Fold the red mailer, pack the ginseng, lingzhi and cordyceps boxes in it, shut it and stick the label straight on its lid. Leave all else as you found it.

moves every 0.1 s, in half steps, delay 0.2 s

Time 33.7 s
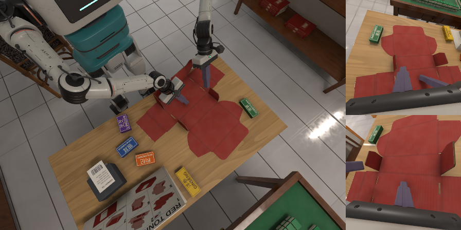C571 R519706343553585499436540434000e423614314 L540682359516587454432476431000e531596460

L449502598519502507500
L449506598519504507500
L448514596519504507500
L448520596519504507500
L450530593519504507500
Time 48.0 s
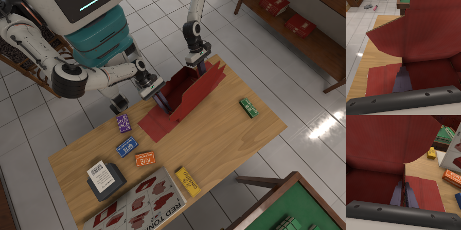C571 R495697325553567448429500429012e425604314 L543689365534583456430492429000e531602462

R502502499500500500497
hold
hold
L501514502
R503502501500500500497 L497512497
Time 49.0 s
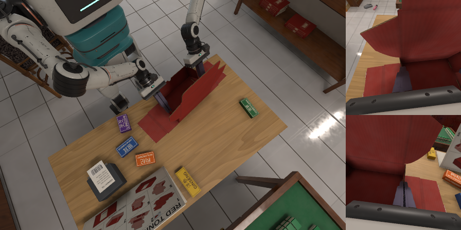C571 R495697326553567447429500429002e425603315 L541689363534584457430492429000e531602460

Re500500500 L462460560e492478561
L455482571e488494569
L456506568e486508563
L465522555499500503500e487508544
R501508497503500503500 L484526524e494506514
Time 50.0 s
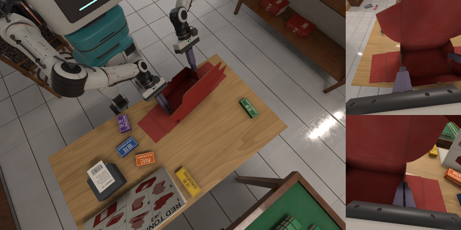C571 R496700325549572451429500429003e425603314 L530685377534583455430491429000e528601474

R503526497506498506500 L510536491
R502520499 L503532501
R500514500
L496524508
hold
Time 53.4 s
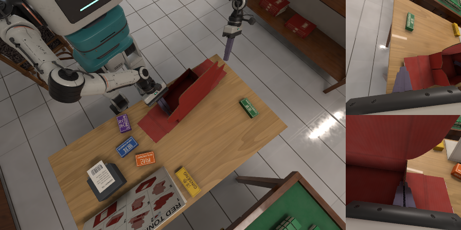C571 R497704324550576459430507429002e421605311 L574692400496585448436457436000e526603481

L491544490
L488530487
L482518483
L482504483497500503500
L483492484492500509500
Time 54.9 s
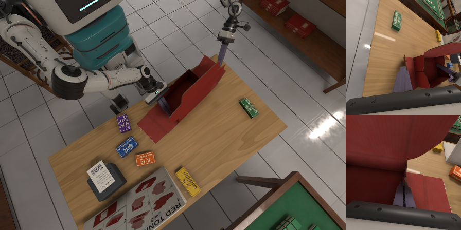C571 R496704324547576455430500429002e424604314 L563689389484574435444439444000e526606480

R503514501 L464466473494498506540
R501516502501502502500 L463474470494498506540
L470490470494500508540
L472502471495502506540
L472510471499502503534
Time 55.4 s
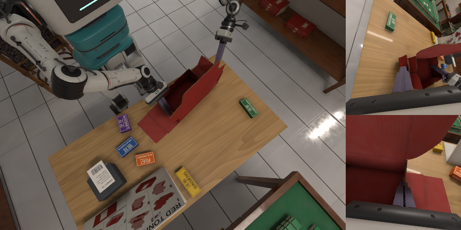C571 R497704324547576455430501428003e424605314 L556684384482571432447435446019e525605481

L470516470
L467520468
L467520468
L470520470
L472514471
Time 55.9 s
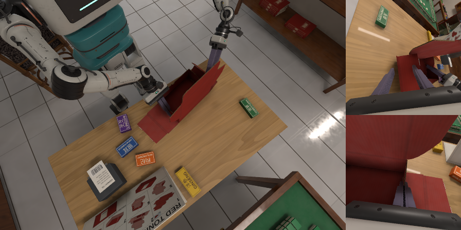C571 R497704324547576455430501428002e424605314 L548687375480570431448433447064e527606478

L472506471
L475500474501500497500
L478500476505500496500
L483504480510500491500e509474476
L486506483514500485500
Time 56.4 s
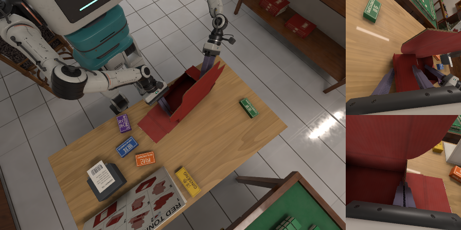C571 R497704324547576455430501428002e424605314 L541689368480570431447433447064e527606475

L490508488521500481500
L493512492524500478500
L496516495526500475500e507458443
L499520496526500475500e504472446
L497528497528500475500e503486442
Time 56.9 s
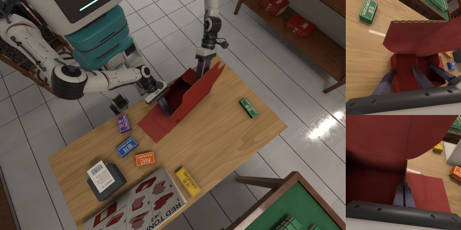C571 R497704324547576455430501428002e424605314 L537690364494583445437454437064e531593463

L496528495528500475500e502502439
L498524494526500475500e500510446
Re509506508 L501524496523498478500e501514449
L501516497515498487500
hold
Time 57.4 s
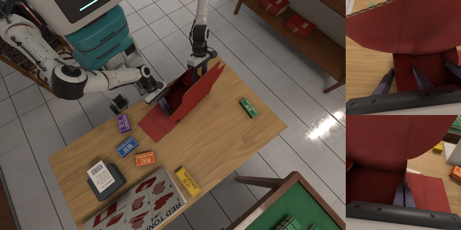C571 R497704324547576455430501428002e424605314 L536694363513593464430483430064e531592450

hold
L503508501500500500490
L506510505501500497460e501516504
L512514511505500496460e502522506
L517518516507500496460e501518502
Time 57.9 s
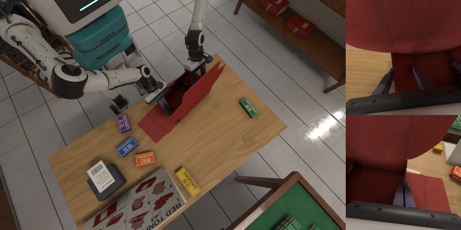C571 R497704324547576455430501428002e424604314 L536696363519593470430492429064e531595446

L522522518508500493460
R500516500 L519524515506500494490
L509514508505500496490
L506502505503500497477
L504494501
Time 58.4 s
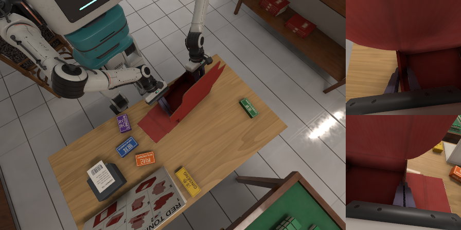C571 R497704324547576455430501428002e424604314 L539700366524594475430499429023e531597446

L504494501500500500500
hold
hold
hold
hold
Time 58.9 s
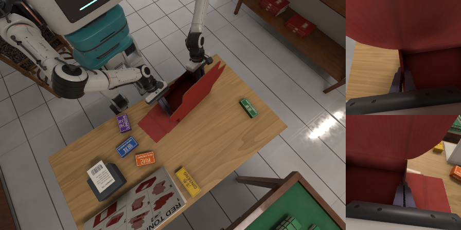C571 R497704324547576455430501429002e424604314 L540700368525594476430501429008e531597447

L499514496
L499528496
L497536497
L497548497
L497556497
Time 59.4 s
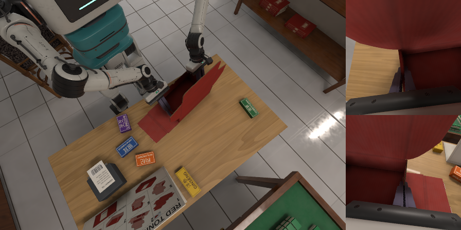C571 R497704324547576455430500429002e425604315 L540700368525594476430501429008e531598446

L497560499
L496554499
hold
L494534500
L494524500
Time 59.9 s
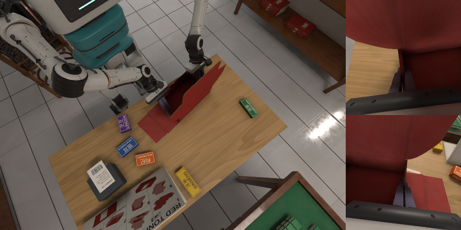C571 R497704324547576455430501429002e425604315 L541703367526593475430501429009e531600446

L494522500
hold
hold
R501504497500500500500
hold
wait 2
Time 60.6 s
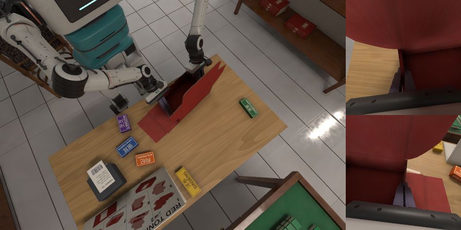C571 R497704324547576455430501429002e425604314 L541703367526593475430501429009e531600446

R502502499
hold
hold
hold
R502502499500500500514
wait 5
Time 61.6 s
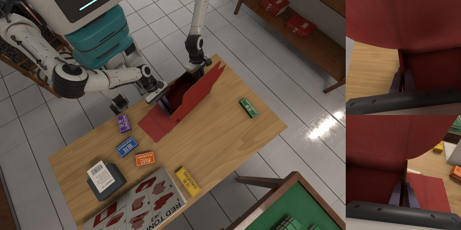C571 R497704324547576455430501429016e425604314 L541703367526593475430501429009e531599446

R498496501501500502500 L494520500
R490466507501502502500 L498514501
R483434514501502502500 L500508500
R481416519e490436488 Le501502496
R478416511503500501500e481430485 L501508502
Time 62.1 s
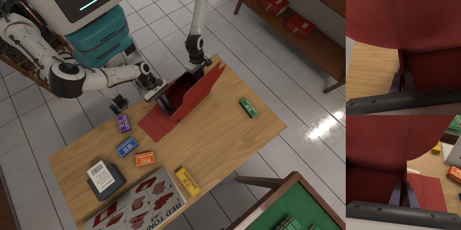C571 R495696326546576455430500429016e423599313 L541703367526593475430500429009e531599447

R474440479512496498500 L505508503503498501500
R474466443522492497500 L511508503503496503500
R479488419527490498500 L518508503503492503500
R486500408529486499500e390494444 L522508504503488501500
R493508404531486499500e400512456 L524508503503488501500
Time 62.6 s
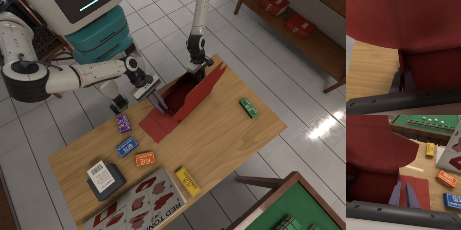C571 R488682317549581468433511426016e405586300 L543703367526594476431500427009e531599446

R497508404529486499500e419526469 L524508503503488501500
R505510421523486499500 L521510502503490501500
R514510437516488499500 L520510504503490501500
R516510445515490500500 L518510505503490503500
R509510443515490500500 L516510505503492503500
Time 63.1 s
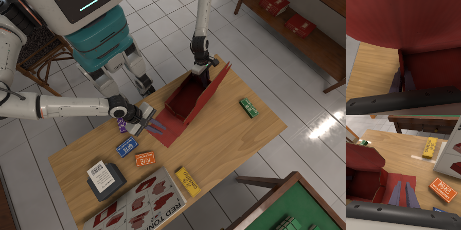C571 R489684294551586495443530424016e388591293 L549703366528593478438500421009e531600445

R487516433519492500500 L509518503
R473518433523494501500 L506524505
R481512460516496499500 L502524506
R496506489
L502526506503498503500
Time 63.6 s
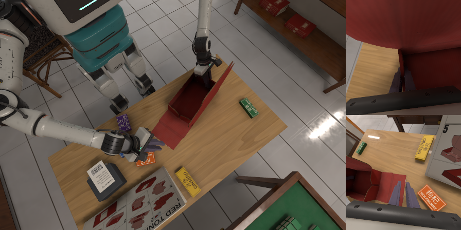C571 R486686278551585512447542426016e385602292 L551703366529593479441500420009e531600444

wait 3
R504502499
hold
hold
R500504500501502502484 L502526506498498507500
R494508502 L502526506495498510500
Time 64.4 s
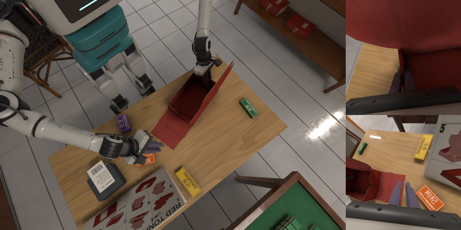C571 R486686278551585512447543426016e385604292 L551703366529593479441500419009e531600444

R499524504500502500500 L502526506491498511500
R506546506 L502526506491498511500
R509554508
R509552508
R509550508
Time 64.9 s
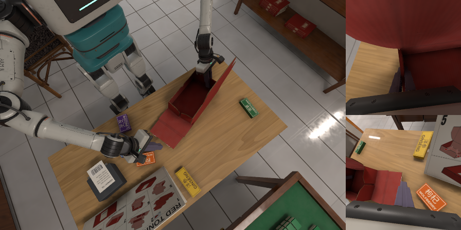C571 R486691279551585512446542427000e385606292 L551703367524593472441491420009e531601450

R511546509
R514534512 L501526504501498504500
R519520519
R519506519504500499500
R516496516508500493500
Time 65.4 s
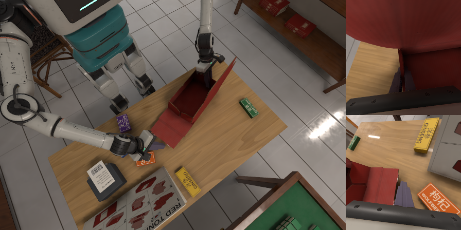C571 R488703282551585512446543427000e389613294 L551703367523593471441490420009e531601450

R512480513513500489500 L499526504506498500500
R513462515519500488500 L499526504511498496500
R526442530519500486500 L499526503513498494500
R533434538517500486500 L499524504511498496500
R524454528510500493500 L501524504508498498500
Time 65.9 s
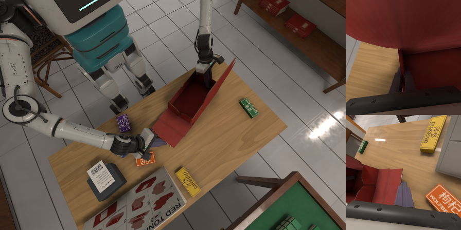C571 R492698287558579521450555433000e387615294 L551703367526593476441496419009e531601446

hold
hold
L502524506
R505498503502500499540
R516484516504500499540
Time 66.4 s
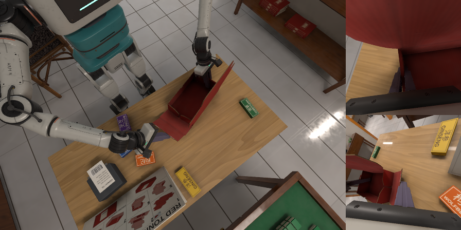C571 R495689292562574526453561436000e386613294 L551703366529593479441500419009e531601445

R527470531507498496540
R530476537506498494540
R529492533507500496540
R527504531506500498540
R526512530502500499524
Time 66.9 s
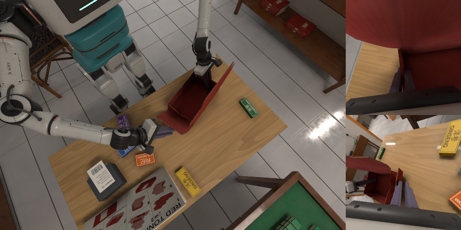C571 R499684298564571529455565439021e387612294 L551703366529593479441500419009e531601444

R530518535
R530520537
R530520535
R529520531
R527514531
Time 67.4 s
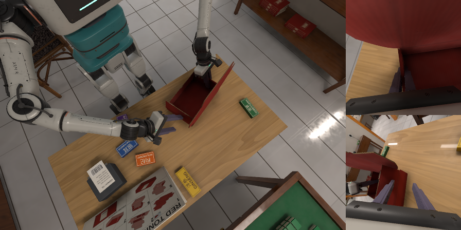C571 R506686308565570531456567440064e393614296 L551703366529593479441500419009e531601444

R526508530
R527504531499500503500e532482509
R529500533495498504500e535476510
R524504528490498507500
R517508522485500513500
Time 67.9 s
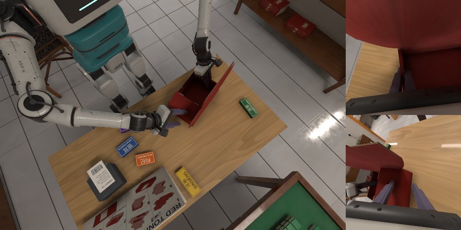C571 R512689315565570530456567440063e399613298 L551703366529593479441500419009e531601444

R511510513479500519500
R509512508472500524500
R508518504470500524500
R507520502470500524500
R507522502470500524500
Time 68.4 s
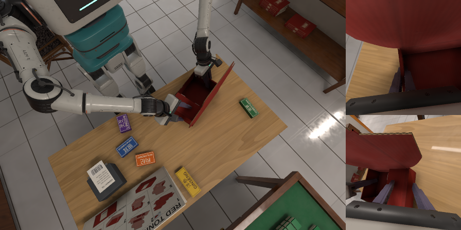C571 R516690321553583515448547429064e416598306 L551703366529593479441500419009e531601444

R507522502469500522500e554490552
R505522503471500522500e544510547
R505522503477502520500e539518544
R503516501485502513500e524512528
hold
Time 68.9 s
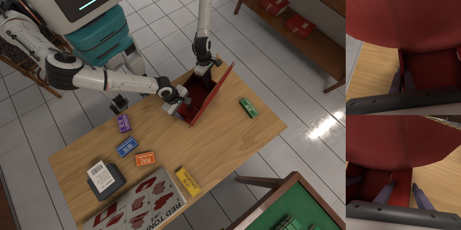C571 R517694322537592493442517420064e428595317 L551703366529593479441500419009e531601444

R501506497
hold
hold
R501506496500500500460
R498510492499500503460
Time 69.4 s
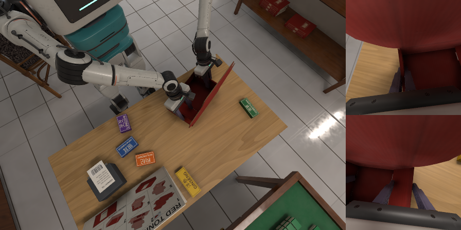C571 R517696322532594486441509420064e431597321 L551703366529593479441500419009e531601444

R493514485495500506460
R488518481492500507460e500512500 Le499512496
R493524490493498504490e497520499
R492528488494500506490e499522503
R492522488495500506490
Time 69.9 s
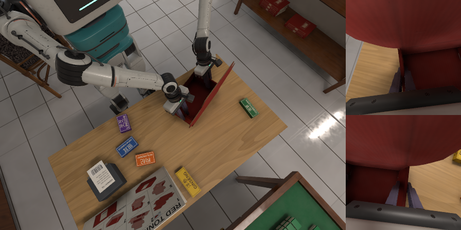C571 R515698319530594482441503420024e430599321 L551703366529593479441500419009e531601444

R492520488497500505490
R495516489497500505490
R495510489497500505490
R495510489495500506490
R495510489495500506490
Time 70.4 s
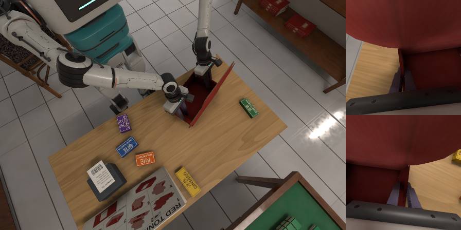C571 R515698319530594482441503420021e430600320 L551703367529593479441500419009e531601444

hold
hold
hold
hold
R495506489
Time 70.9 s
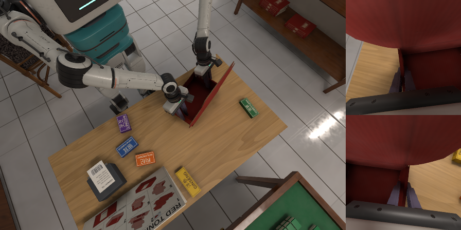C571 R515698319530594482441503420020e430600320 L551703367529593479441500419009e531601444

R495500489
R495498489
R495498491
R497500490495500504491
R498502492495500504491
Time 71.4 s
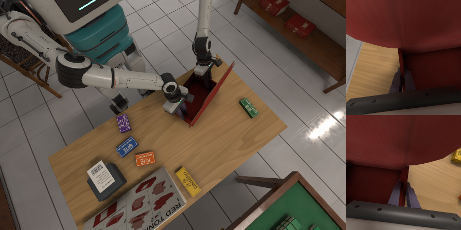C571 R514698318529594482441503420017e430599320 L551703366529593479441500419009e531601444

R498502492497500503492
hold
R498502494497500503492
R499502496497500503494
R499502496497500503494
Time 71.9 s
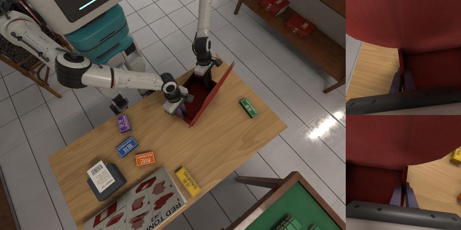C571 R514697318529594481440502420012e430599320 L551703366529593479441500419009e531601444

R501504496497500503494
hold
hold
R499502496499500503500
hold
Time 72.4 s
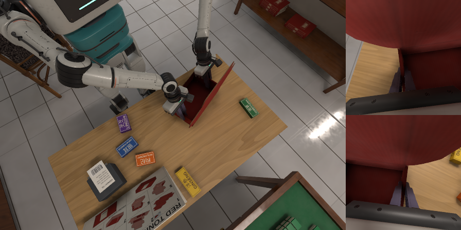C571 R514698318529594480441501420012e430599320 L551703366529593479441500419009e531601444

hold
R502524499
R502544499
R502558499
R499564498
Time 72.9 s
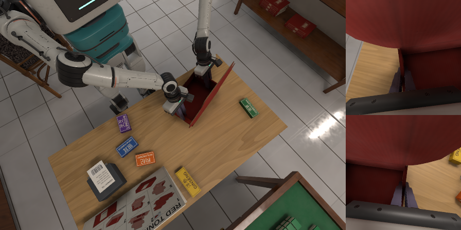C571 R514698317528594479441500419009e430599321 L551703366529593479441500419009e531601444

R498564501e500550508
R498560501e498548507
R496550501e500536506
R497538503
R497526503
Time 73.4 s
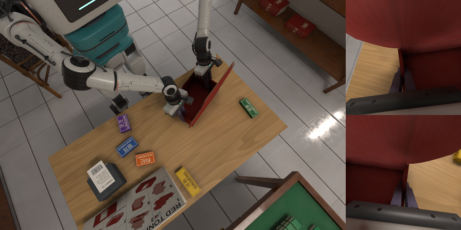C571 R515704317529593479441500419010e430605321 L551703366529593479441500419009e531601444

R497516503
R497512503501500504495
hold
hold
hold
hold
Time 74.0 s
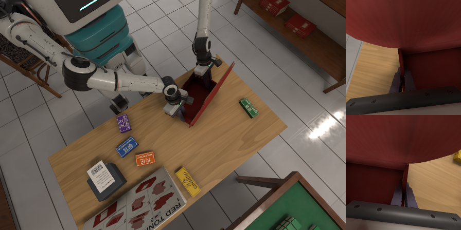C571 R515704317529593479441500419009e430605321 L551703366529593479441500419009e531601444

R502504499500500500500 L502504499500500500500
hold
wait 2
R500500500 L500500500
hold
hold
